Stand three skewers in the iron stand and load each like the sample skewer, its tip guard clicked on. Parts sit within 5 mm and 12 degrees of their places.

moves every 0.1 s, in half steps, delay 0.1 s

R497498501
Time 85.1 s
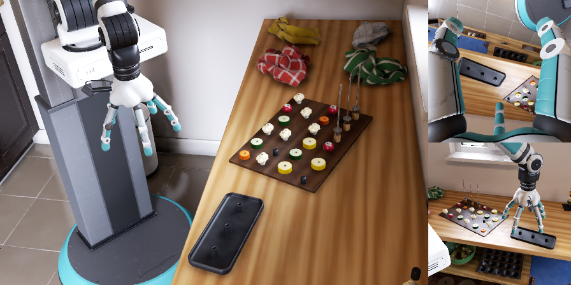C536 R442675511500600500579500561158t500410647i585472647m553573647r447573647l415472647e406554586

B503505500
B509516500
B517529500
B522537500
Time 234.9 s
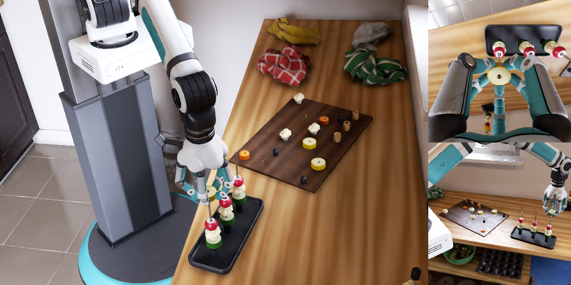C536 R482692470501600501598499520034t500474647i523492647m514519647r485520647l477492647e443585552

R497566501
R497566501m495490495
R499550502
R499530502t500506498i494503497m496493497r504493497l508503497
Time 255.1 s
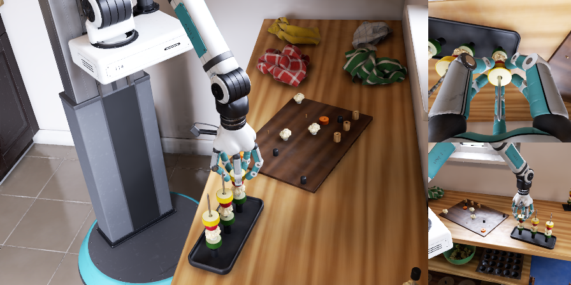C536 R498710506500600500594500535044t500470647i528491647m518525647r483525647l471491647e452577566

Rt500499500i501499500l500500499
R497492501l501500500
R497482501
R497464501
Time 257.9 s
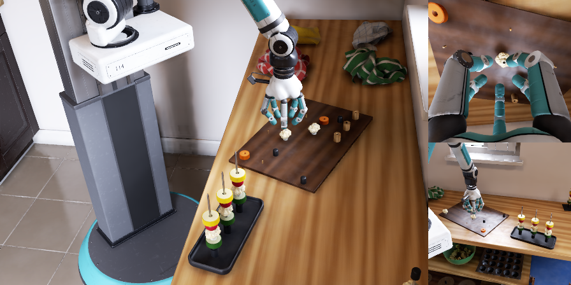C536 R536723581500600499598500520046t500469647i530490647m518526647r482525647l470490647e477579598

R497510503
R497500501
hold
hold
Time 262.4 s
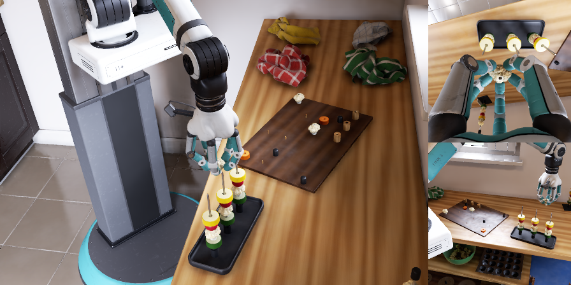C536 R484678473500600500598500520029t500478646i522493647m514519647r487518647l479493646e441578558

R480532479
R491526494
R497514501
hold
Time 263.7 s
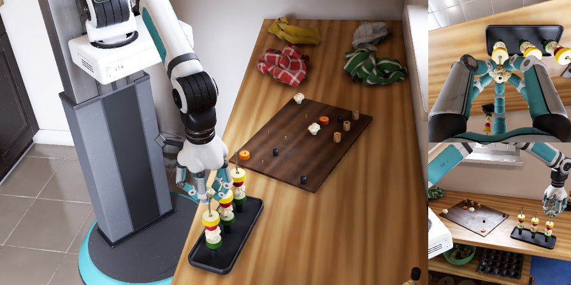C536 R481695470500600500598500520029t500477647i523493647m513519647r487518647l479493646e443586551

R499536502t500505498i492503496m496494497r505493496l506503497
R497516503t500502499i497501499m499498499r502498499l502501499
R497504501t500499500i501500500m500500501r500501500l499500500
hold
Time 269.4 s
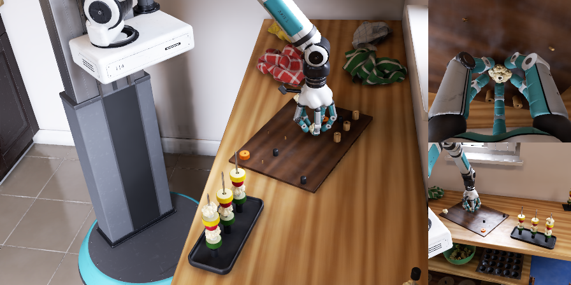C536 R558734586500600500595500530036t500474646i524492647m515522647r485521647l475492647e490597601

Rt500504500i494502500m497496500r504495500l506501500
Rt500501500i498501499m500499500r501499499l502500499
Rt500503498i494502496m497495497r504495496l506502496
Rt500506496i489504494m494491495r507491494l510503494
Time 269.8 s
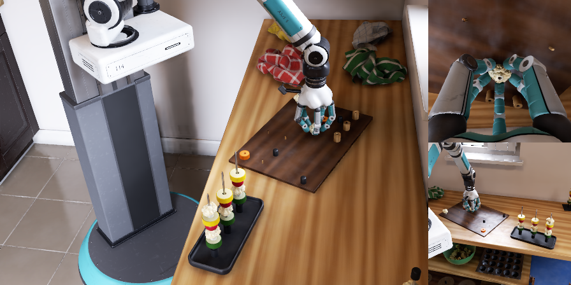C536 R558734586500600500595500530033t500476647i523492647m515520647r486519647l477493647e490597601

Rt500509496i486505493m492489494r508489494l513504494
R498486499m493490494l511504494
R496472499t500507497l511504495
R488456487r507490494
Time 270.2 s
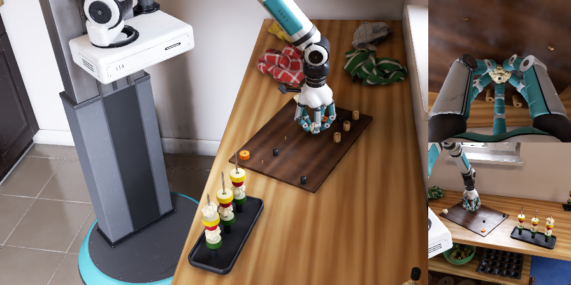C536 R558732586500600500595500530030t500477646i522493647m513519646r487518646l478493646e489595601

R477444472
R460444450
R445448431
R439452420
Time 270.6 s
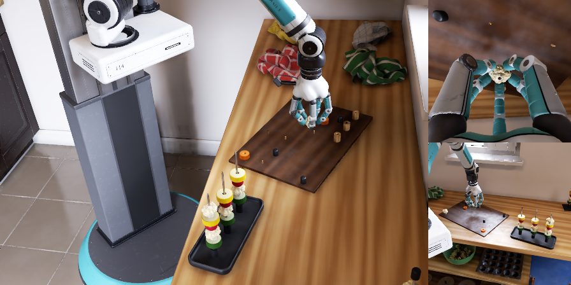C536 R551721576501600500595499530030t500477646i522493647m513519646r487518646l478493646e481585596

R438452418
R438452418
R438452418
R440452418
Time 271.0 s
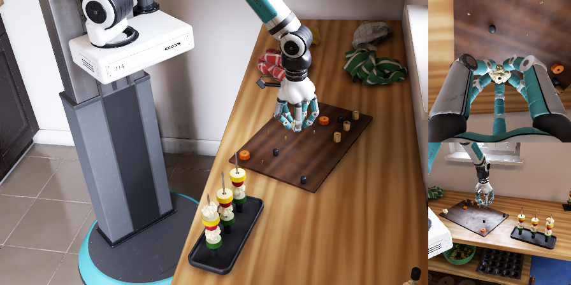C536 R538711557501600500595499530030t500477646i522493647m513519646r487518646l478493646e471577589

R440452418499500502500
R438452418
R437452419
R438452418
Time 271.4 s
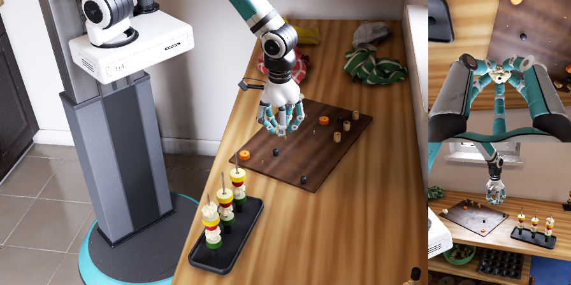C536 R525701539500600500595500530030t500477646i522493647m513519646r487518646l478493646e461571583

R440452418
R440452418
R440452418
R437452419
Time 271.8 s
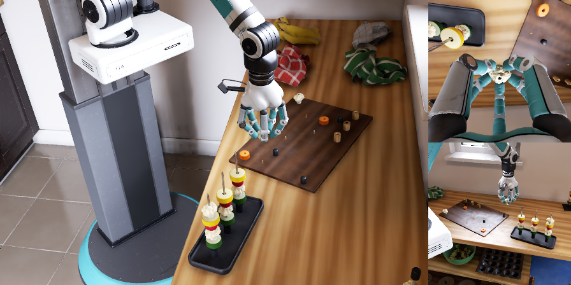C536 R513691521500600500595500530030t500477646i522493647m513519646r487518646l478493646e453568579

R437452419
R438452418
R440452418
R440460418
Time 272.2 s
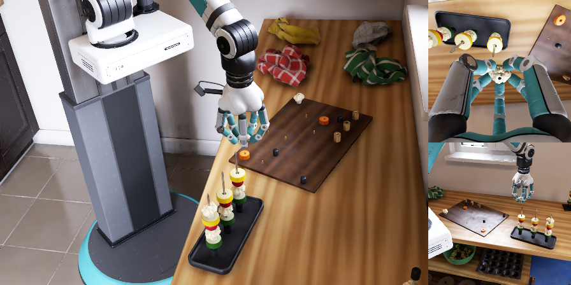C536 R500681503500600500595500530030t500477646i522493647m513519646r487518646l478493646e446567574

R441470421
R450496435
R464520456
R481532477t500507496i487504493m495492495r506490494l511505494
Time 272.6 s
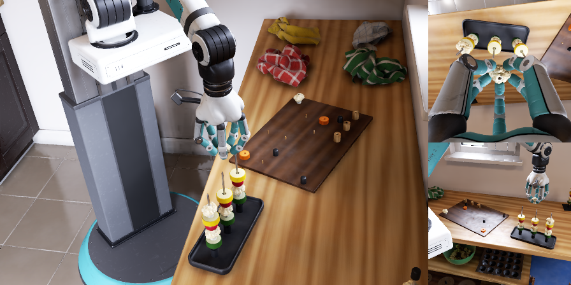C536 R490679489500600501595500530030t500477646i522493647m513519646r487518646l478493646e443571567

R492528493
R497514501
R497504501
hold
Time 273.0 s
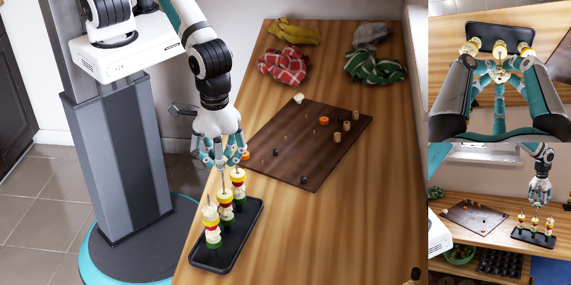C536 R489683488500600500595500530030t500477645i522493646m513519646r487518646l478493646e443572565

R497498501
R499498502t500507497i487503494m495492496r506490495l510504495
R499506502
R499514502t500506498i489503495m496493497r505491496l509504496
R499518504l508504496
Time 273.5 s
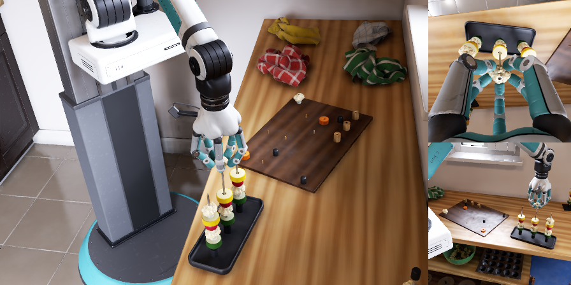C536 R489685488500600500595500530030t500477646i522492646m514519646r487518646l478493646e444573565

R499522502
R497532501
R497544501t500505497i490503495r504492496
R497552501
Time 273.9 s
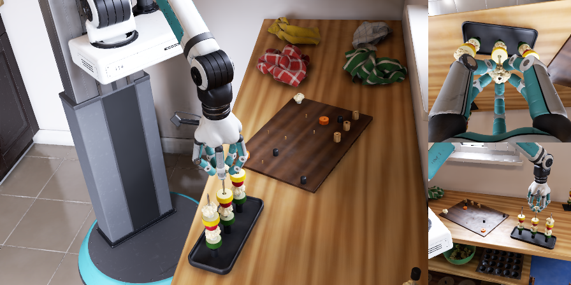C536 R489693488500600500595500530030t500477646i522492646m514519646r486518647l478493646e445576562

R498552499m496494496
R497540501
R497524501500500500500t500504498i492502496m497495497r503494497l506502497
R497510501t500501499i497501499m499498499r501498499l502501499
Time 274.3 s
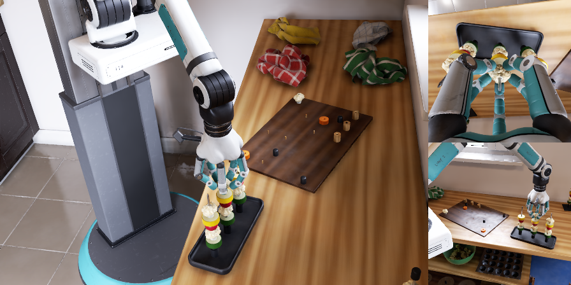C536 R489702488500600500595500530030t500477646i522492646m514519646r486518647l478493646e447579559

R497504501t500499500i501500500m500500501r500501500l499500500
R497500501m501501500
Rt500499500i501500500r500501500l499500500
Rt500499500m501501500r499501500
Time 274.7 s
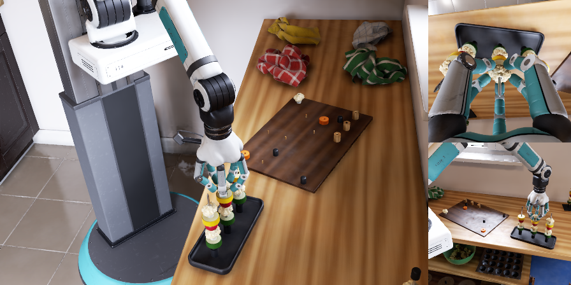C536 R489702488500600500595500530034t500475646i524492647m515521646r486520647l477493647e447580559

Rt500497500i503499500m502502500r498502500l497499500
Rt500495500i506498500m503504500r496505500l495498500
Rl495498500
R497494501t500497501
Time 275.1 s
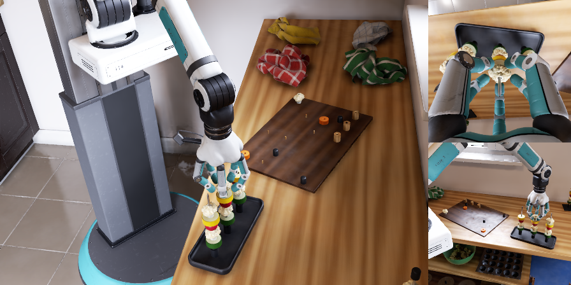C536 R489702488500600500595500530042t500471646i528491647m517523646r483523647l473491647e447580559

R497482501
R497464501
R497438501
R499418504
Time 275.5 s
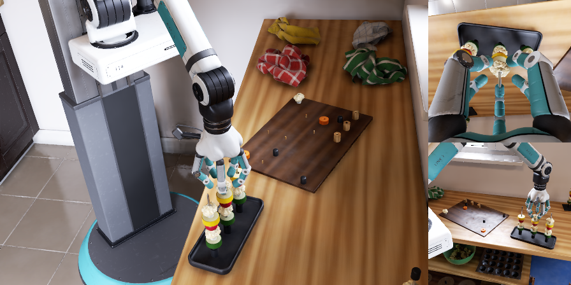C536 R489695488500600500595500530045t500469647i530490647m518525646r482525647l471490647e446576562

R503404510500498500500
R509410525
R520434549
R531464570500498500500
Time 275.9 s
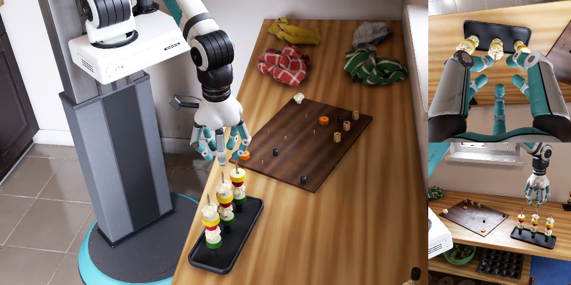C536 R492677494500600500595500531045t500469647i530490647m518525646r482525647l471490647e443568570

R538494588
R542514596
R542526596502498501500
R540532595
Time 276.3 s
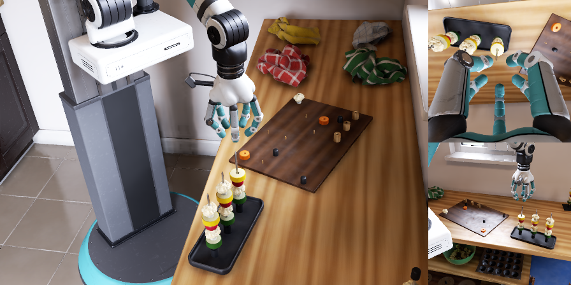C536 R501679513499600500595501533045t500469647i530490647m518525646r482525647l471490647e444563580

R540534595501498498500
R540534595501496498500
R540534595
R540534595
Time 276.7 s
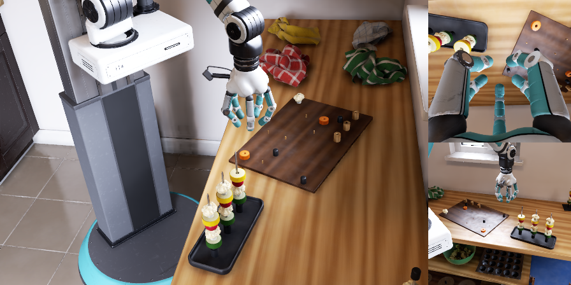C536 R510687534499600500594501534045t500469647i530490647m518525646r482525647l471490647e449562587

R538534594501498498500
R538534594
R540532595501498498500
R540532595
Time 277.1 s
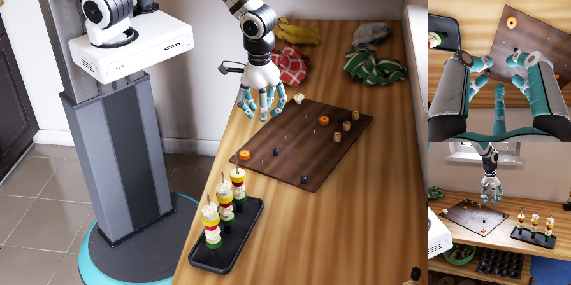C536 R519695555500600500593500536045t500469647i530490647m518525646r482525647l471490647e454563593

R540532595500498500500
R538534594502496501500
R540534595
R541532593501498498500
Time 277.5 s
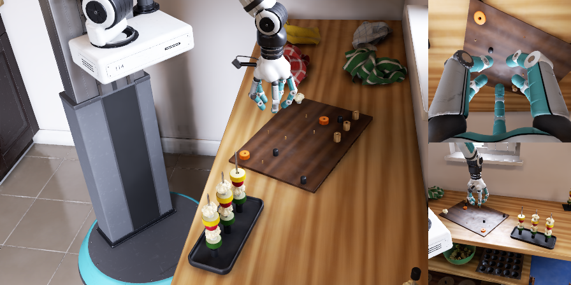C536 R529703578499600500593501538045t500469647i530490647m518525646r482525647l471490647e462566599

R540534595
R540534595501498498500
R541532593
R538532594501498498500
